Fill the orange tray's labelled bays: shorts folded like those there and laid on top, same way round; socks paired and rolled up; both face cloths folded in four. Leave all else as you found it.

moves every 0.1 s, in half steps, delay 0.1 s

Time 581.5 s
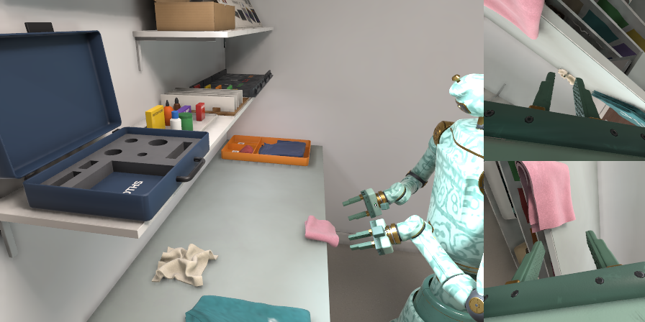C522 R611683555409541508459409503064e707668605 L597678497414543526495545411029e661668413

R492512483501504506503 L486490470525486485500
R494512483501504506500 L484490471525484483500
R494510483501504506500 L484488473523484483500
R494510483499504506500 L486490472523484483500
R493512485499504506500 L486490470523484485500
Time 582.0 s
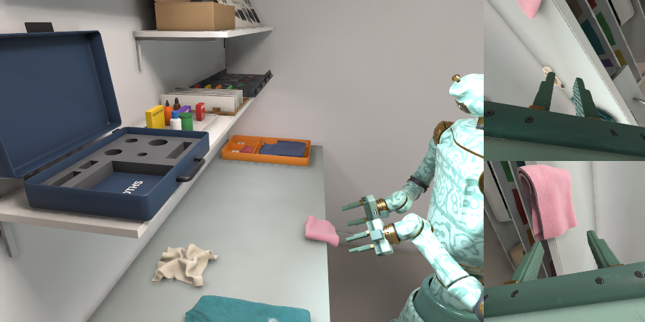C522 R609686550407536512464407503067e707672598 L593676490418550526515564424029e663667410

R494512483501504506500 L484490471523484485500
R494510483501504506500 L484488471523484483500
R494510483501504506503 L484488473525482483500
R493512485501506506500 L486488472525484483500
R494512483499506506500 L486490472523484483500
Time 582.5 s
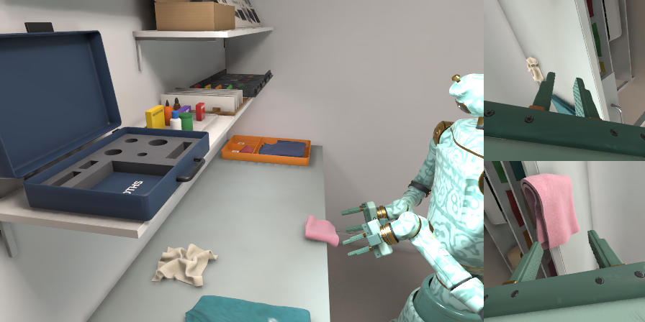C522 R607689546406531515469405504070e706674593 L589673483422557526535574442029e664666408

R494510483499504504500 L484490473523484485500
R494510483501504504500 L484490473523484485500
R494512483501504506500 L484488473523484483500
R494512483501504506503 L484488473523484483500
R495510485501504506500 L487488474523484485500
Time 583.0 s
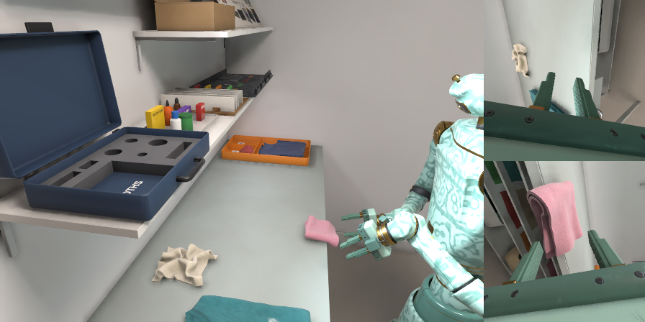C522 R605692541405526520475403504073e704676585 L584670474428563528555577468029e663664405

R496506491 L492492483514490491500
hold
hold
hold
hold
hold
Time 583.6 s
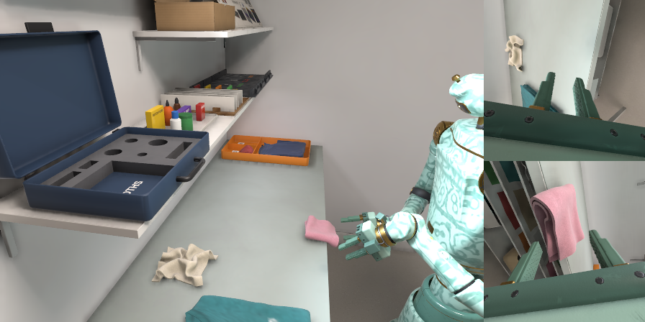C522 R604693540405524521476403504073e704677583 L583669472429564529560576476029e663663404

R492510502
R482522502498500500503
R476528503
R476526503
R475518505
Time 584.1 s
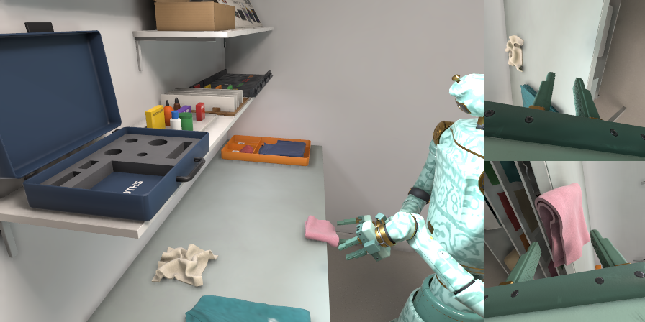C522 R600698540405524521477403505076e701677582 L583669472429564529560576475029e663663404

R471510506
R467506507
R465504507500500500503
R465502507
R469502506e472494504
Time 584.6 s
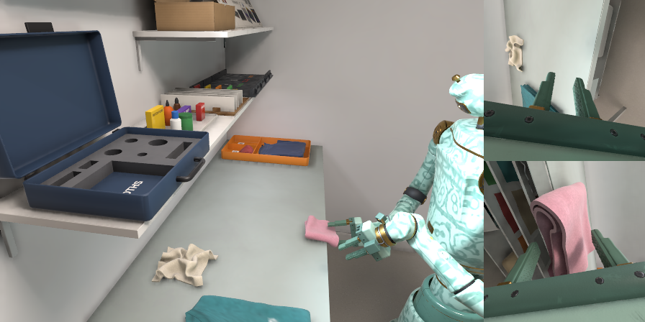C522 R591701542405524521477403505079e694676581 L583669472429564529560577475029e663663404

R480502504
hold
hold
hold
R504494499
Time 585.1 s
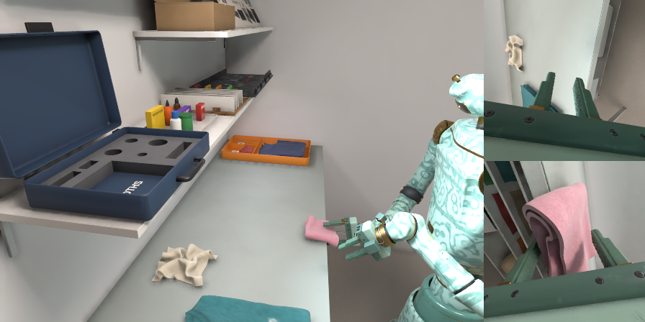C522 R588701543405524521477403505079e691676581 L583669472429564529559577475029e663663404

R508488498500500498497
R508486498
R506486499500500500492
R506486499
R508488500500500502484
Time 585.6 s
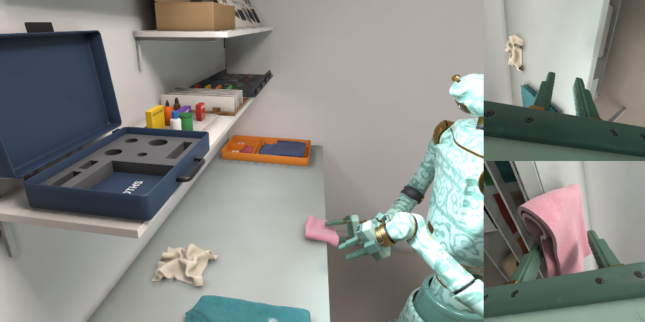C522 R590698542405525521476403505067e693676582 L583669472429564529560577475029e663663404

R508490498
R508492498500500500486
R508494498
R506498499500500500488
R504502499
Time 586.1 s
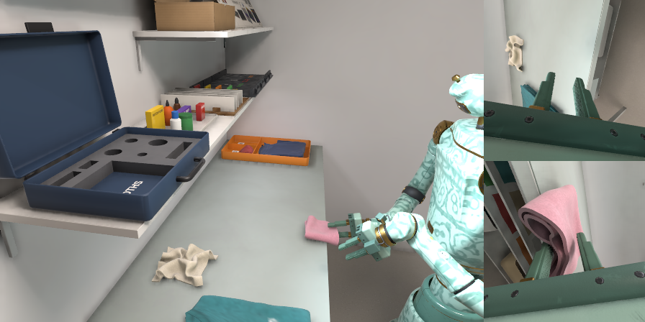C522 R592696542405524521476403505026e694676582 L583669472429564529560577475029e663663404

R504506499
hold
hold
hold
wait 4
R500504500500500500492
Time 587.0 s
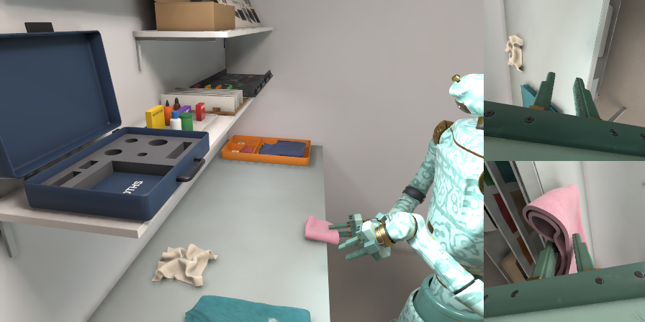C522 R592697542405524521476403505026e695676582 L583669472429564529560577475029e663663404

R502506500498500500490
R502506500498500500491
R504506499500500500492
R502504500500500500494
R502502500500500500495
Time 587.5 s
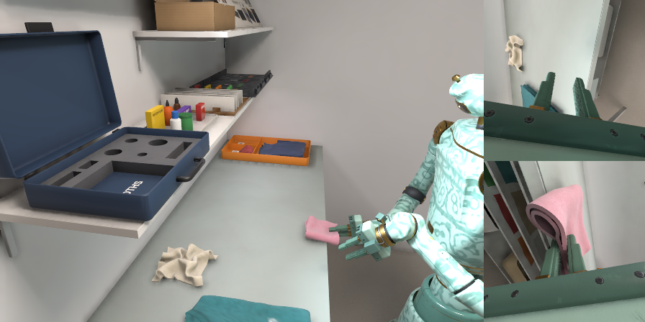C522 R592698542405524521476403506011e695676582 L583669472429564529560577475029e663663404

R502502500500500500495
R502502500500500500495
R502502500500500500495
hold
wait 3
R500490500499500496500
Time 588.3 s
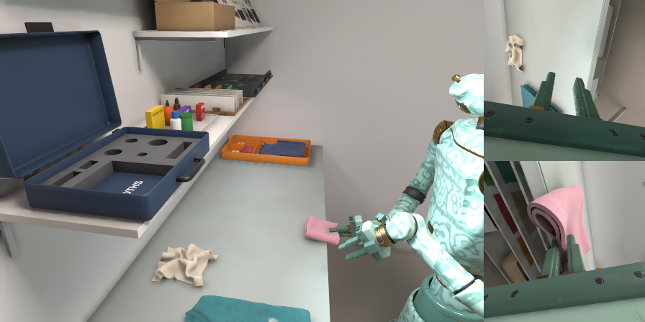C522 R592698542405524521477403505009e695676582 L583669472429564529560577475029e663663404

R500480500498500492500
R498476502498500492500
R498474502498500492500
R496474501498500492500
R494474501498500492500
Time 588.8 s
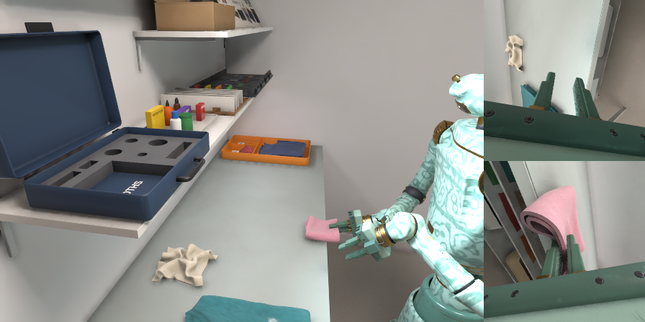C522 R592693542407531520470405507009e695676582 L583669472429564529559577475029e663663404

R492474502499500494500 L500500500
R492476502499500494500
R492478502499500494500
R492478502499500494500
R496486501499500494500
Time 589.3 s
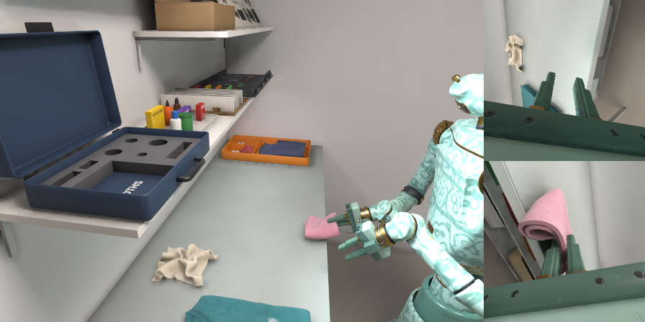C522 R590687542409537520464407508009e692676581 L583669472429564529560577475029e663663404

hold
hold
hold
hold
R495484503499500496500
R489470504498500492500e481496498
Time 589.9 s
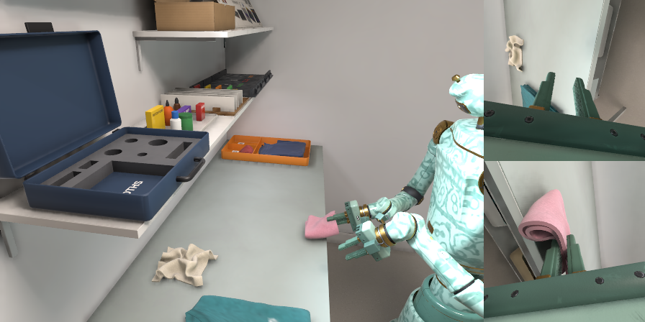C522 R589686542410539519462408508009e692676580 L583669472429564529560577475029e663663404

R487464505498500490500e476494495
R487466505498500490500
R487466505498500492500
R487466505498502492500
R487464507498502492500
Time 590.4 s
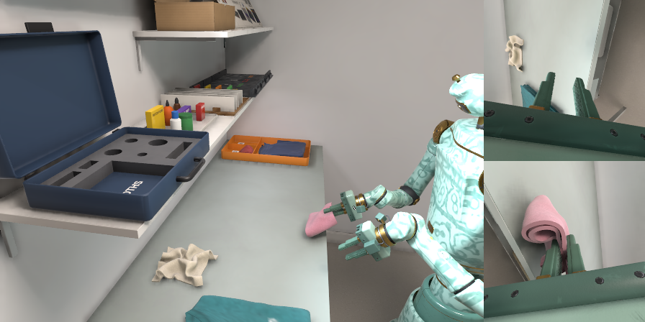C522 R585676544413546519455411510009e685674577 L583669472429564529560577475029e663663404

R487464509498500492500
R489466508498500492500
R487464509498500492500
R487464509499500494500
R489466508499500494500
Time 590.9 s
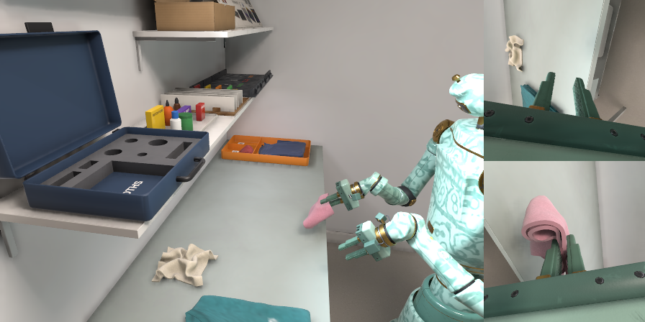C522 R582667546416552518449414511009e680673574 L583669472429564529560577475029e663663404

R490464510499500494500
R493464514499502494500
R495464515
R497466517500500498500
R497464517500500498500
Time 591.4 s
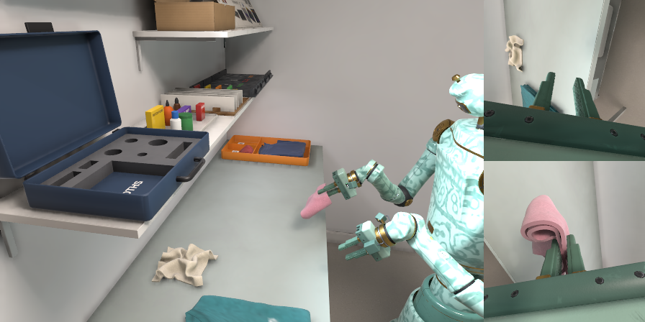C522 R580657550418555518446416512009e674671570 L583669472429564529560577475029e663663404

R497466517
R498480509500500498500
R501492504
hold
R502500500
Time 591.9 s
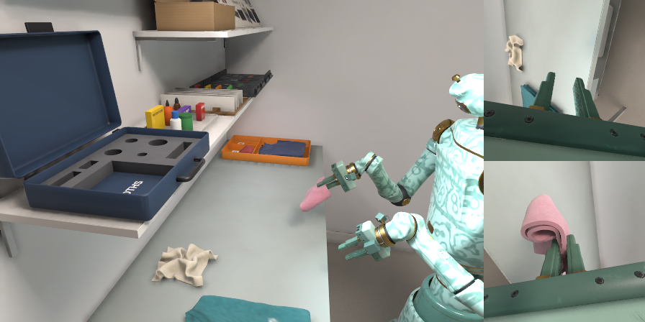C522 R579652552419556518446417512009e671670569 L583669472429564529560577475029e663663404

hold
hold
hold
hold
hold
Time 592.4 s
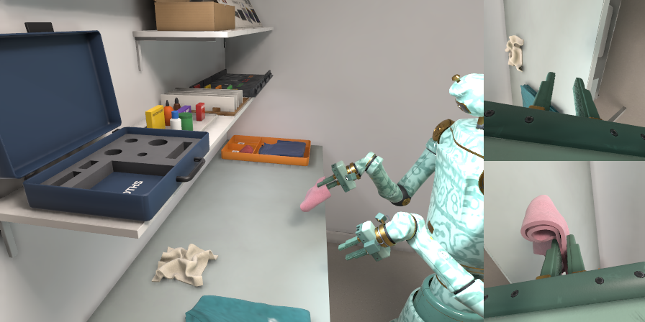C522 R579652552419556518446417512009e671670569 L583669472429564529560577475029e663663404

hold
hold
hold
hold
B501498500
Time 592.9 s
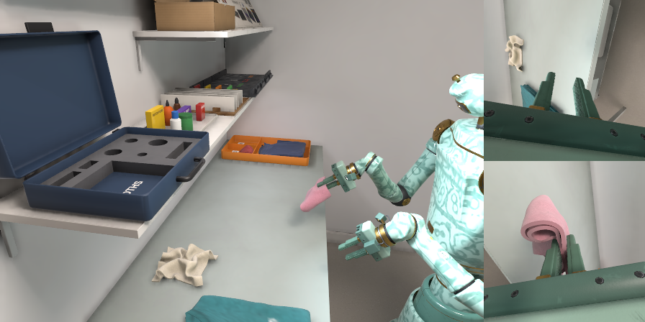C522 R579652552419556518446417512009e671670569 L583669472429564529560577475029e663663404

B502494501
B504488502
B507481502
B509475503
B511469504
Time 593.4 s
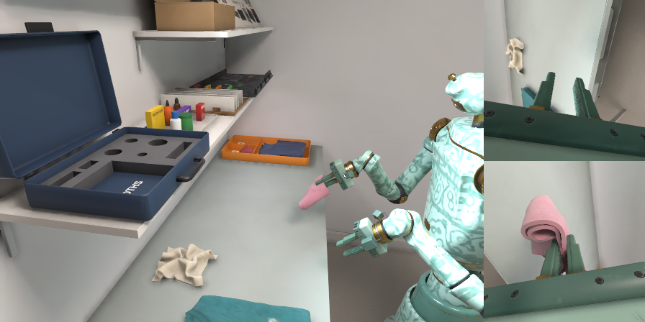C522 R578652559419556517446417512009e670670577 L582669480429564529560577476029e663663412

B513464504
B516458505
B518453506
B519448507
B520444507
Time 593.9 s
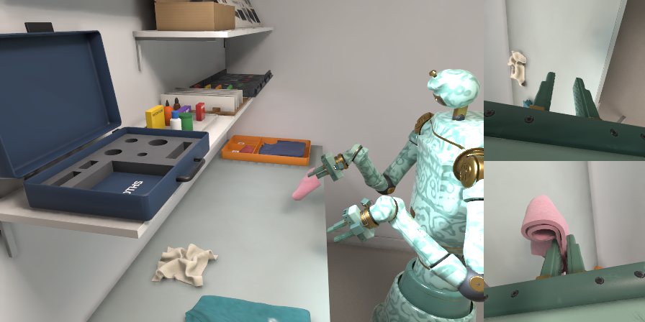C522 R573652581418556516445417511009e665670601 L579669502429564527560577477029e661663436

B522440507
B523437508
B524435508
B525433508
B525432508
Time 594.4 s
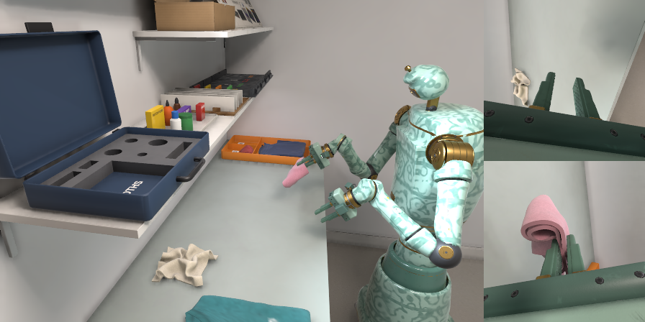C522 R567652610418556514445417509009e659670628 L574669530428564525561577479029e659663463

B526431509
B526431509
B525431508
B525433508
B524436508
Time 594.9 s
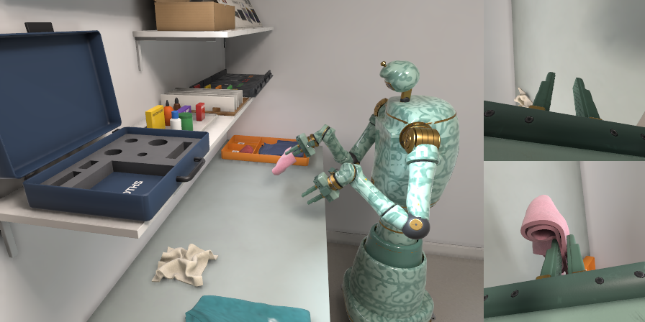C522 R557652644418556511445417508009e649670665 L568669565427564523561576480029e654663500

B523438508
B522440507
B521443507
B519448507
B517453506
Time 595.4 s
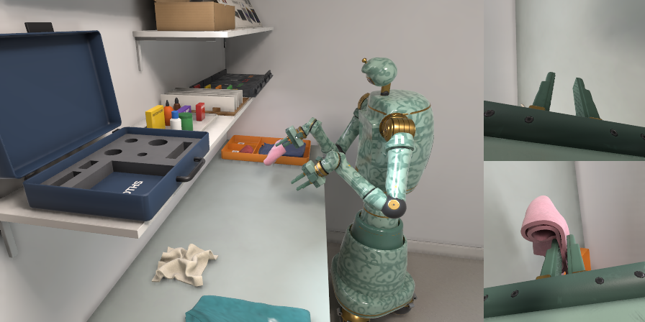C522 R548652676417556508445417506009e637670703 L560669598426564521562576482029e648663539

B515458505
B513464504
B512469504
B510475503
B507481502
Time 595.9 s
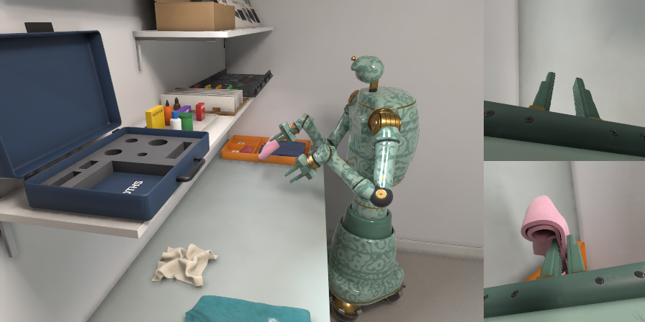C522 R542652693417556507445417505009e631670722 L556669615426564520562576483029e644663557

B504488501
hold
hold
hold
hold
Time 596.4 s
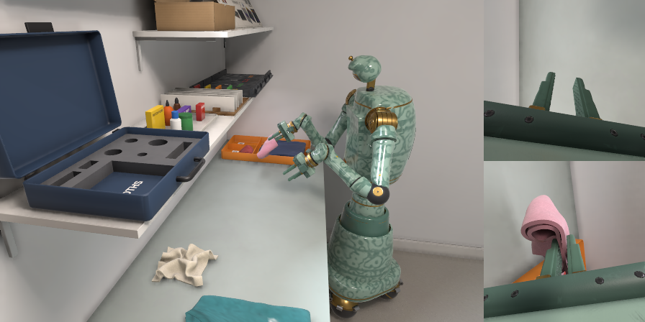C522 R541652696417556507445417505009e630670725 L555669617426564520562577484029e644663560

hold
hold
hold
E495498
E473492
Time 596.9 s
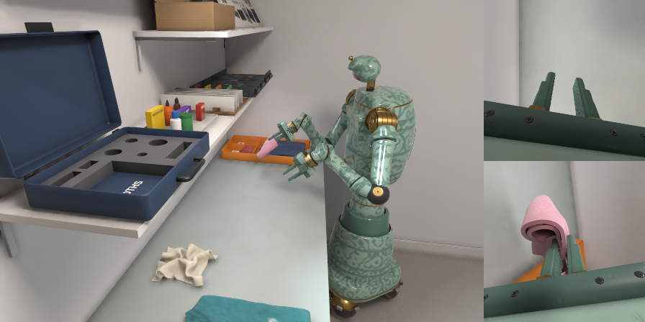C522 R541652696417556507445417505009e630670725 L555669617426564520562577484029e644663560

E442484
E412475
E397471
E402473
E429480
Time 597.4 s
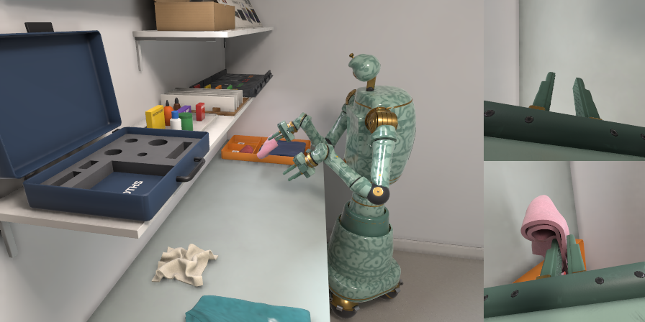C522 R541652696417556507445417505009e630670725 L555669617426564520562577484029e644663560

hold
hold
hold
hold
hold
hold
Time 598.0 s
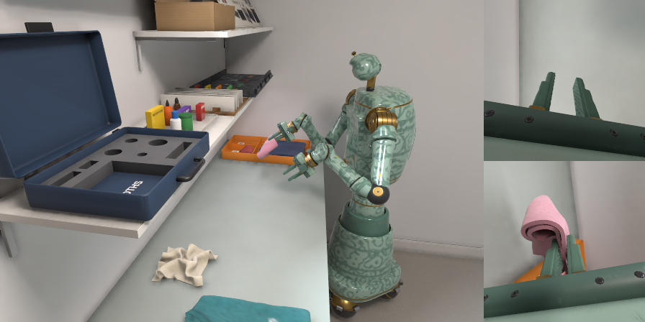C522 R541652696417556507445417505009e630670725 L555669617426564520562577484029e644663560

hold
R493498525
R486498549
R482498560500502500500
R482498560
R482498560502502499500
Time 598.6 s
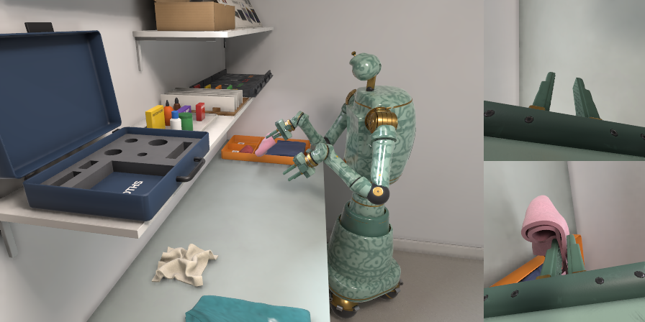C522 R538652708417556508445417506009e630669732 L555669617426564520562577484029e644663560

R482496557502502499500
R481498558
R482500560500502500500
R483498559
R483496559500502500500
